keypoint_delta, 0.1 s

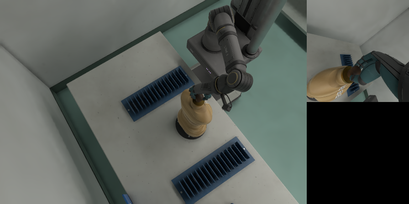R 128 901 361, 1 100 0, -95 1 32, 24, tips 12 21 104, 17 58 105, 3 58 105. Base. Camera 1302, -6 93 36, 100 6 0

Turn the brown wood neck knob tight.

R501499499483500504513499500t504526490i499483494m501489496 B500500500
